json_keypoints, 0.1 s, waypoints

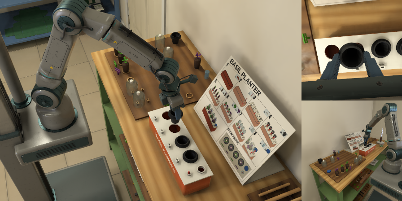R 492 -239 179, 17 1 -98, 1 -100 -1, 47. Base. Camera 113 -1039 1174, 23 65 -73, 94 -35 -1
{"arm": {"points": [471.2, -239.8, 297.2, 491.7, -205.6, 179.2, 492.4, -272.3, 178.8]}, "base": [0.0, 0.0, 0.000]}

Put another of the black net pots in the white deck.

{"arm": {"points": [465.9, -250.3, 278.9, 485.8, -219.1, 160.6, 486.4, -281.0, 160.6]}}
